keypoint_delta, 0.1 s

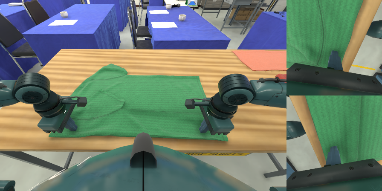R 226 407 195, 2 100 -1, -1 1 100, 0. L -268 408 203, 1 100 0, 0 0 -100, 0. Base. Head 0 48. Camera 1224, 0 74 67, 100 0 0

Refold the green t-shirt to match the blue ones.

R500494500500501500500501500 L500496500500499498500499498 B500500500
